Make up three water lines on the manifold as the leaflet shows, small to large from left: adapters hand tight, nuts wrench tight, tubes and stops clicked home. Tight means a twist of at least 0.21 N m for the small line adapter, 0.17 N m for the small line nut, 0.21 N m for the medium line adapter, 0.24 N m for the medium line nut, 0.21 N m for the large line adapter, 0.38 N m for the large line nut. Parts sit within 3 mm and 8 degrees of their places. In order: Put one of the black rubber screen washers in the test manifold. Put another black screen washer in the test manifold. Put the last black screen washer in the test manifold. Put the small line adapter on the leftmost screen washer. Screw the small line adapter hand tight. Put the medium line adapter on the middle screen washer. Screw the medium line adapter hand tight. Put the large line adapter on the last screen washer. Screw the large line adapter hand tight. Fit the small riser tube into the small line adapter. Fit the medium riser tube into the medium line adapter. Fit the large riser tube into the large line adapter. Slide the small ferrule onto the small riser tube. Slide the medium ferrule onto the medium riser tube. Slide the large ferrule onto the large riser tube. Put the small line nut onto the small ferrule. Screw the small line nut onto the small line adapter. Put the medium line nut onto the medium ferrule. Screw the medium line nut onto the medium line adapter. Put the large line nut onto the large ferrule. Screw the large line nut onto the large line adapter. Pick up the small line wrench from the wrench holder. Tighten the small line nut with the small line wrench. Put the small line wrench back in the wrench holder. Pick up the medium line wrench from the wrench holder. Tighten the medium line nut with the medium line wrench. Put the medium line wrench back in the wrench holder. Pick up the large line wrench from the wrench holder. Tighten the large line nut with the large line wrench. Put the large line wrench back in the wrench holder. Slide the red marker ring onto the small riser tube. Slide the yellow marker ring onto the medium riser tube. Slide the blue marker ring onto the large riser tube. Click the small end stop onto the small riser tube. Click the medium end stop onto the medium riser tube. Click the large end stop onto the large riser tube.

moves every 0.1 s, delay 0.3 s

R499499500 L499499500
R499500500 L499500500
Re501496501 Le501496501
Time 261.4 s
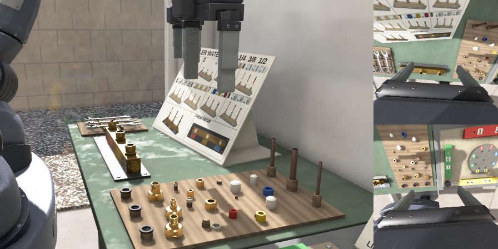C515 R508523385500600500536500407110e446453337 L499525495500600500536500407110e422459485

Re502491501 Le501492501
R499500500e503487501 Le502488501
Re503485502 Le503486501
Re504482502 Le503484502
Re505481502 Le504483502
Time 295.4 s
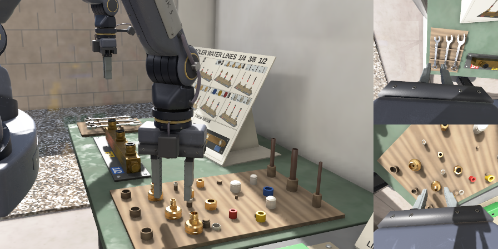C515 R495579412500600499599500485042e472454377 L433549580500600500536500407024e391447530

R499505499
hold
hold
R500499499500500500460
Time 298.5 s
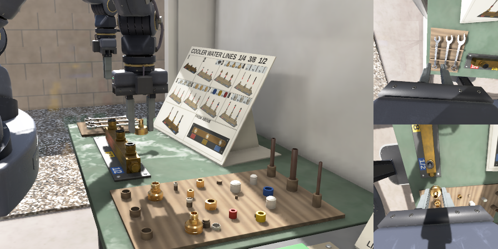C515 R475560460500600499592500539030e470452400 L433550580500600500536500407024e391447531

R479497549500483500500
R479497548501484500500
R478498548501484500500
R478498550501483500500
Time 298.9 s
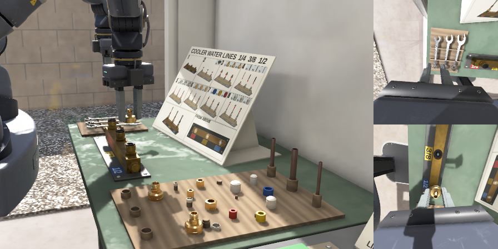C515 R465560482500600499580500560030e470458416 L433550580500600500536500407024e391447530

R479497549501483500500
R479497548501484500500
R479499547500484500500
R481502542500486500500
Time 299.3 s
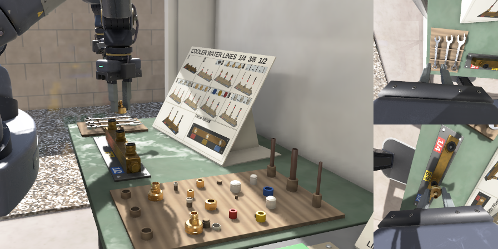C515 R456559504500600499562501578030e466467433 L433550580500600500536500407024e391447530

R487507529501491499500
R494512512501496499500
R499508503
R500503500
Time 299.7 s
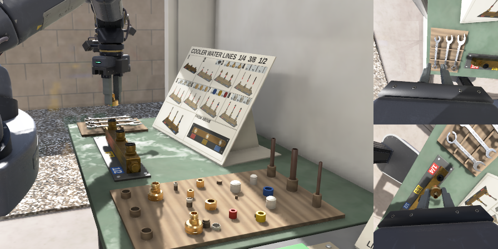C515 R447559524499600499542501591030e457477450 L433550580500600500536500407024e391447530

R500499499501500500500
hold
hold
R499499498
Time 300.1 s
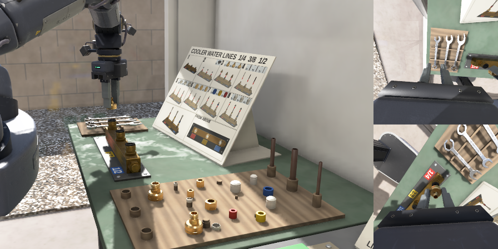C515 R446562528500600500539500592030e455481453 L433550580500600500536500407024e391447530

hold
R500500499500498500500
R500502499500494500500
R499504499500489500500
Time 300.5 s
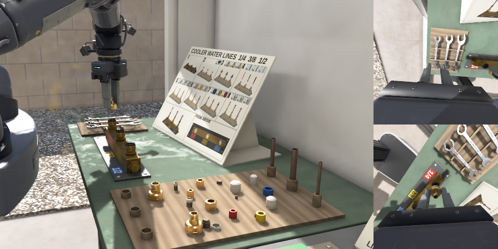C515 R446562527500600500539500592030e456481453 L433550580500600500536500407024e391447530

R499506498500485500500
R499507498500483500500
R499507499500482500500
R500507499500482500500e505510501
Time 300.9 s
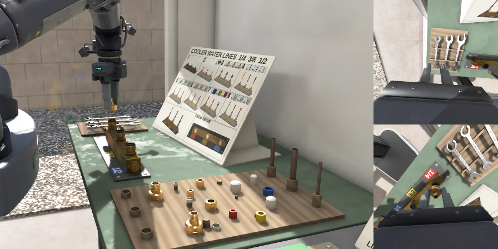C515 R446563527500600500531500595030e456481453 L433550580500600500536500407024e391447530

R500507499501483500500
R499507499501487500500
R499506499500492500500
R500505499500496500500
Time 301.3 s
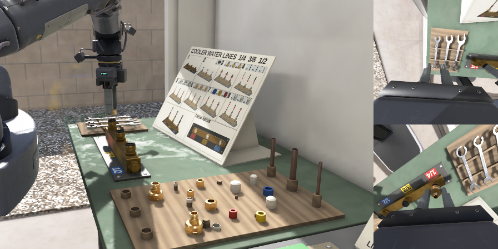C515 R446567527500600499505501600030e457485453 L433550580500600500536500407024e391447530

R500505498
R499505498
R499504499
R500503499500512500500
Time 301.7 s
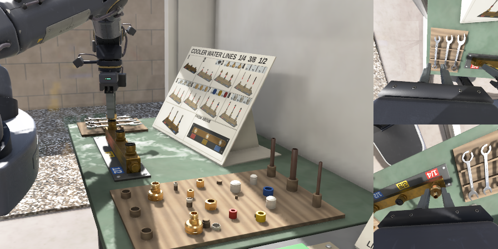C515 R446570528500600500491500600030e458487454 L433550580500600500536500407024e391446530

R499501499500534500500
R499501499500550499500
R499501499500555500500
R499501499500555500500
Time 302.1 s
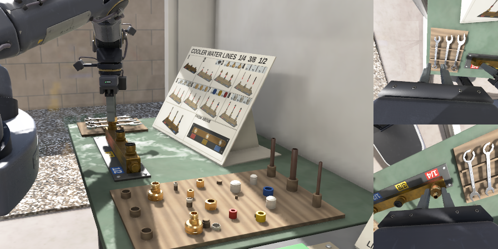C515 R446572527500600500497500600030e458487454 L433550580500600500536500407024e391446530

R499501498500554500500e494497502
R499501498500555500500
R499501498500555500500
R499501498500555500500
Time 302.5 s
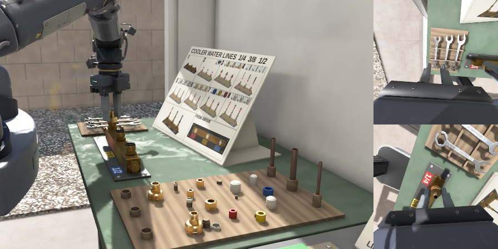C515 R446572527500600500566500575030e455484455 L433550580500600500536500407024e391447530

R499501498500555500500
R499501498500555500500
R499501498500555500500
R498501498500555500500
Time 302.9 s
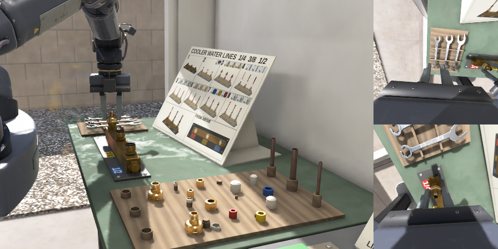C515 R446572527500600500600500503030e451481456 L433550580500600500536500407024e391447530

R498501499500555500500
R498500499500555500500e490498504
R498500499500555500500
R498500499500555500500
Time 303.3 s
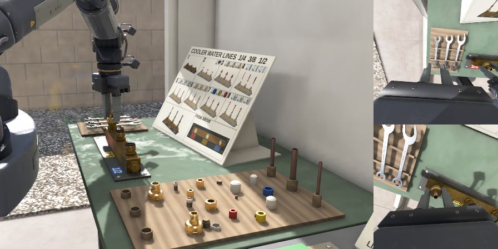C515 R446572527500600500571500430030e446478457 L433550580500600500536500407024e391447530

R498500499500555500500
R498500499500555500500
R498500499500554500500
R498500499501555500500
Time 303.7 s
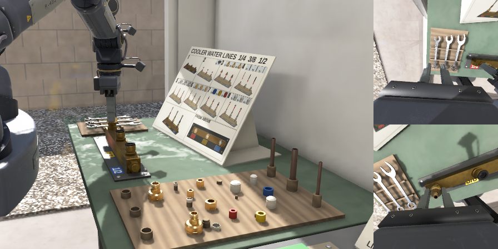C515 R446572527500600500499500400030e441477458 L433550580500600500536500407024e391447530

R499500499501555500500
R499500499500543500500
R499500499500521500500
hold
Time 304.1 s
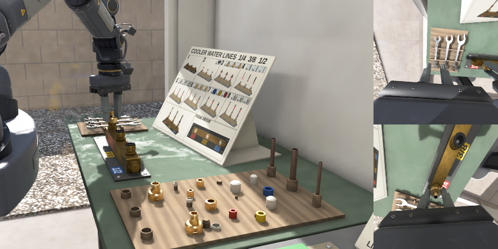C515 R446572527500600500426500432030e435475459 L433550580500600500536500407024e391447530

hold
R499500499500499500515
R499500499500499500507
hold
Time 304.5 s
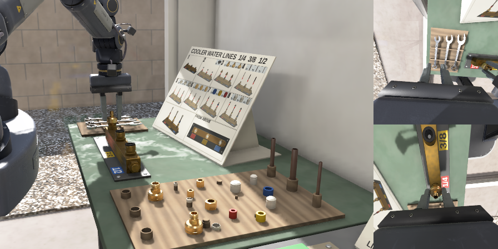C515 R446572527500600500406500466030e432475460 L433550580500600500536500407024e391447530

hold
R499500499
hold
R499499499501496500500
R500499499500477500500
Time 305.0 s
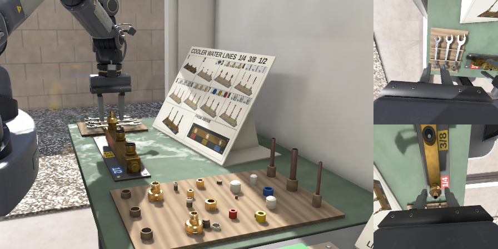C515 R446572527500600500406500465038e432475460 L433550580500600500536500407024e391447530

R500498498500456500500
R500499498500447500500e518503496
R499499499500444500500
R500499499500445500500
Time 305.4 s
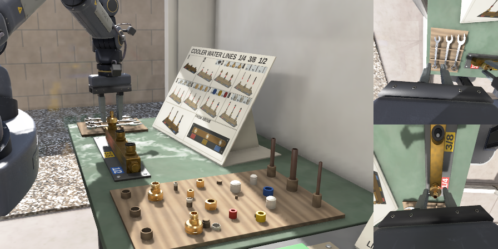C515 R446572528500600500417500445037e433475460 L433550580500600500536500407024e391447530

R500499499500445500500
R499499499500443500500
R499499499500445500500
R499499498500443500500
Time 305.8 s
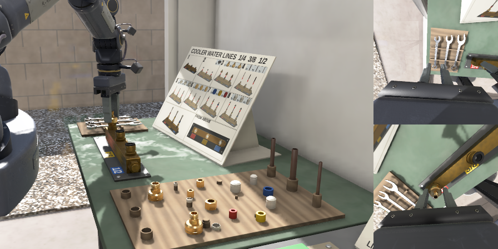C515 R446572527500600500485500401037e440476458 L433550580500600500536500407024e391447530

R500500498500445500500
R500500499500445500500
R500499499500444500500
R499499499500443500500
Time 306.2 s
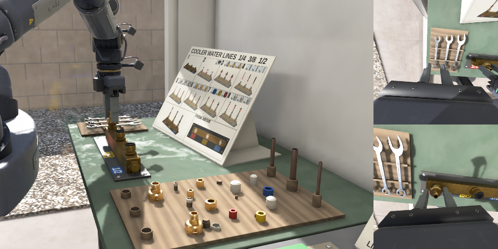C515 R446572527500600500563500422037e445478457 L433550580500600500536500407024e391447530

R499499498500443500500e513510498
R499499499500444500500
R500499499500444500500
R500499499500443500500
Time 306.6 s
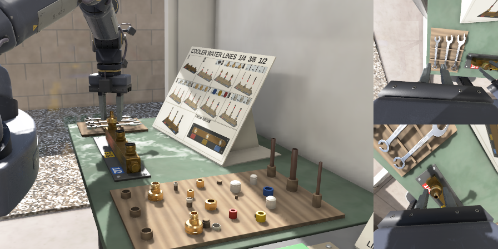C515 R445572527500600500600500494037e450480456 L433550580500600500536500407024e391447530

R499500499500443500500
R499500498500443500500
R500499499500445500500
R500499499500444500500e509511498
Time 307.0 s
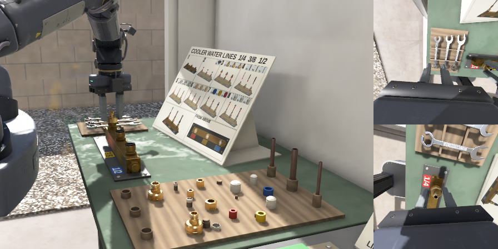C515 R446572527500600500571500570037e454484455 L433550580500600500536500407024e391447530

R500499499501444500500
R499500499501444500500
R499499499500443500500
R499499498500444500500
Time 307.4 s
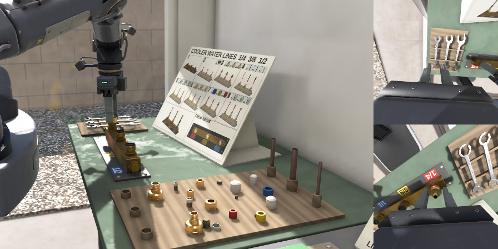C515 R446572527500600499498501600037e458487454 L433550580500600500536500407024e391447530

R499499499501449500500
R499500499500467500500
R500500499500488500500
hold
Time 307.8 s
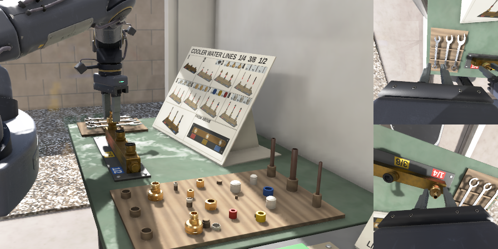C515 R446572527500600500424500565037e460490454 L433550580500600500536500407024e391447530

hold
hold
hold
R499499499500500500463
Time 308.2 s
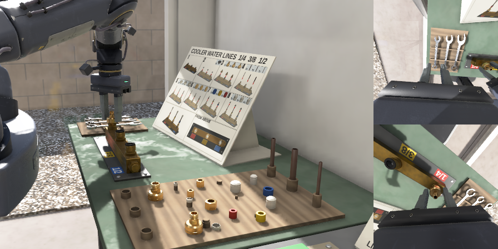C515 R446572527500600500413500549037e461491454 L433550580500600500536500407024e391447530

hold
hold
hold
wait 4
R499499499501512500500
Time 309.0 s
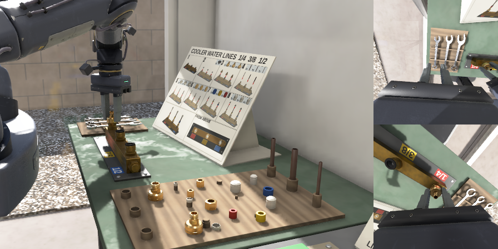C515 R446572527500600500413500549030e461491454 L433550580500600500536500407024e391447530

R499499498501534500500e499497500
R499499498500551500500
R499499498500555500500
R498499498500556500500
R498499498500557500500e494495502
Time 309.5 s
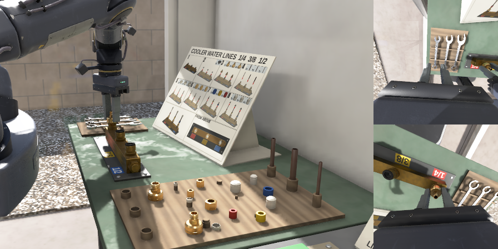C515 R446572527500600500434500575030e461491454 L433550580500600499536500407024e391447530

R498499498500556500500
R498499498500556500500
R498499498500556500500
R499499498500555500500
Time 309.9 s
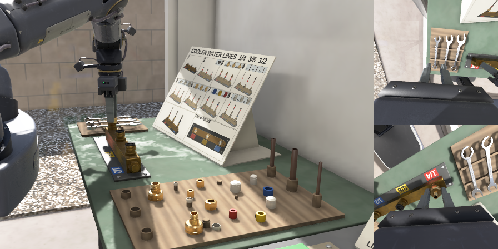C515 R446572527500600500511500599030e458487454 L433550580500600500536500407024e391447530

R499499498500555500500
R499499498500556500500e493495502
R499499498500556500500
R499499498500557500500
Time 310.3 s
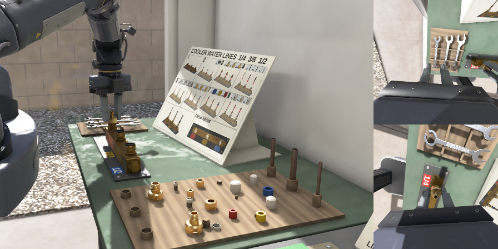C515 R446573527500600500581500559030e454484455 L433550580500600500536500407024e391447530

R499499498500556500500
R499499498500555500500
R499499498500557500500
R499499498500556500500
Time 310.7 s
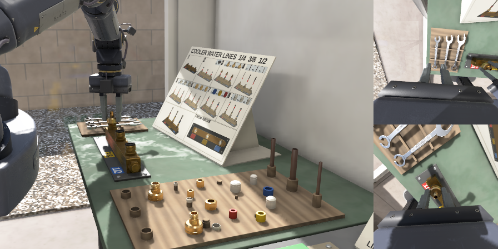C515 R446573527500600500598500480030e451481456 L433550580500600500536500407024e391447530

R499499498500557500500
R499499498500556500500e490497503
R499499498500555500500
R499499498500556500500
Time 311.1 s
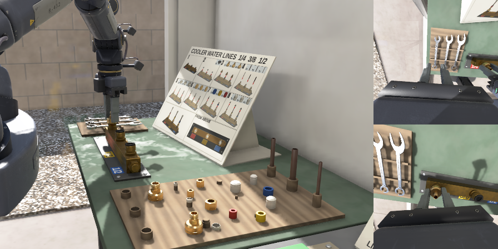C515 R446573527500600500551500414030e445478457 L433550580500600500536500407024e391447530

R499499498500557500500
R499499498500556500500
R499499498500556500500
R499499498500556500500
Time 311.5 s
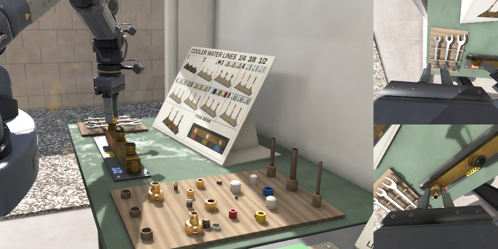C515 R446573527500600500471500404030e440476458 L433550580500600500536500407024e391447530

R499499498500544500514
R499499498500522500507
hold
hold
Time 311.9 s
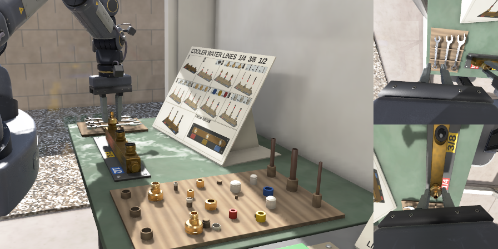C515 R446573527500600501410500456030e434475460 L433550580500600500536500407024e391447530

hold
R499498499
R499499499500487500500
R500499499500465500500
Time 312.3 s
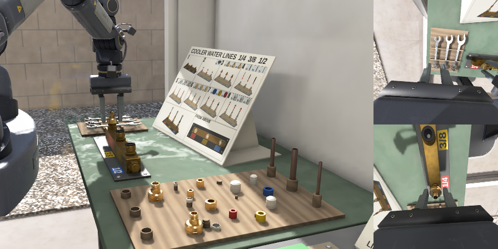C515 R446573527500600500406500466037e432475460 L433550580500600500536500407024e391447530

R500499499500450500500e516504497
R500499499500444500500
R500499499500444500500
R499499499500444500500
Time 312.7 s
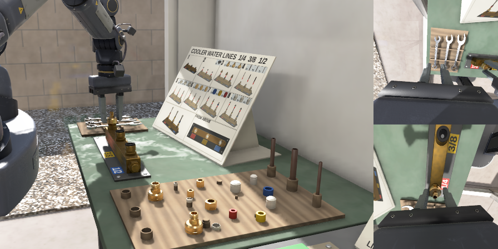C515 R446573527500600500422500437037e434475460 L433550580500600500536500407024e391447530

R499499499500443500500
R500499498500444500500
R500499498500444500500
R499499498500445500500e515507497
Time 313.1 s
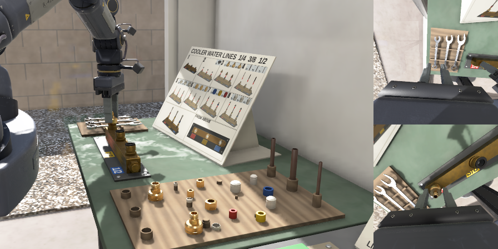C515 R445573527500600500495500400037e440477458 L433550580500600500536500407024e391447530

R499500499500444500500
R500500499500444500500
R499499499500445500500
R499499499500444500500
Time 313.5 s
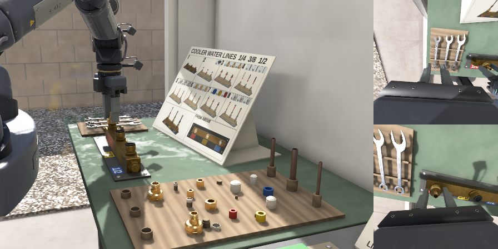C515 R446572527500600500571500429037e446478457 L433549580500600500536500407024e391447530

R499499499500443500500
R499499499500443500500
R499499498500444500500
R500500498500445500500e511511498
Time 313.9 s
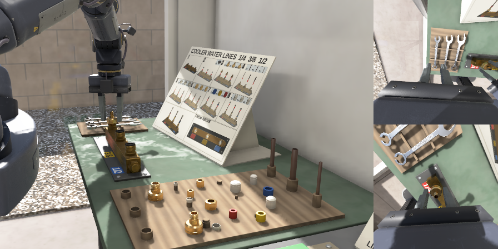C515 R446573527500600500600500504037e451481456 L433550580500600500536500407024e391447530

R500500499500444500500
R500499499500445500500
R499498499501443500500
R499499499500443500500
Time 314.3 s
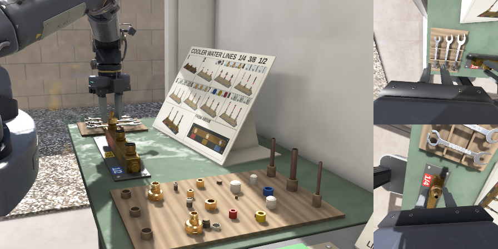C515 R446573527500600499565500576037e455485455 L432550580500600500536500407024e391447530

R499500499500443500500
R499500499500444500500
R500499498500443500500e508511499
R500499499500444500500
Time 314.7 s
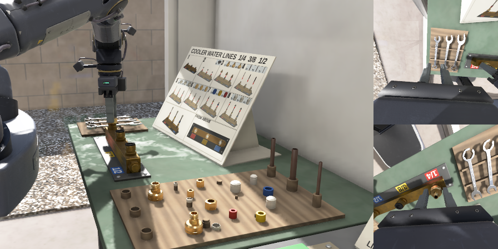C515 R446572527500600500487500599037e458488454 L433550580500600500536500407024e391447530

R500500499500458500500
R499499499500479500500
hold
R499499499
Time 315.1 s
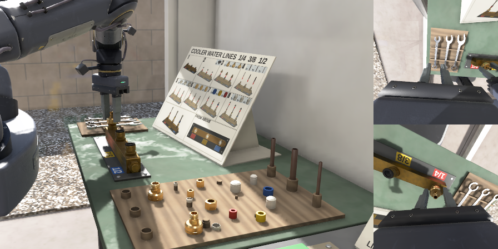C515 R446573527500600500419500558037e461491454 L433550580500600500536500407024e391447530

hold
R500499499501500500463
hold
hold
hold
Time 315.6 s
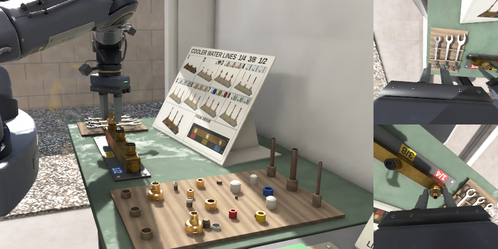C515 R446573527500600500413500550037e461492454 L433550580500600500536500407024e391447530

hold
hold
R499499499500513500500
R499500499500535500500
R499500499500550500500
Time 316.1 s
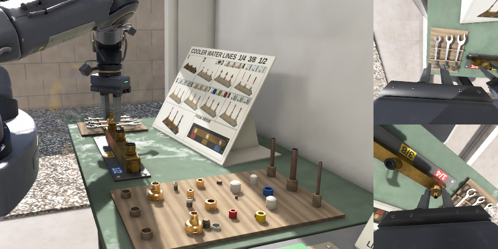C515 R446573527500600500413500549029e462492453 L433550580500600500536500407024e391447530

R499500499500554500500
R499500499500556500500e495497502
R499500499500557500500
R499500498500556500500
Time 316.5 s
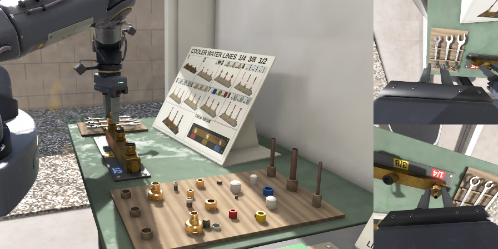C515 R446573527500600500442500582029e460490454 L433550580500600500536500407024e391447530

R499500498500557500500
R499500498500557500500
R499500498500557500500
R499500498500557500500
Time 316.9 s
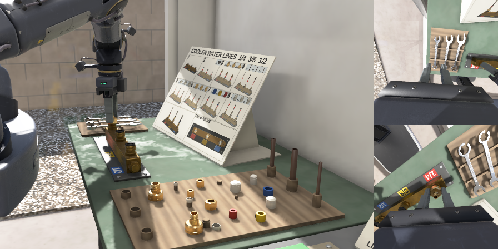C515 R446573527500600500520500598029e458487454 L433550580500600500536500407024e391447530

R499500498500557500500e493496503
R499500498500556500500
R499500498500556500500
R499500498500556500500
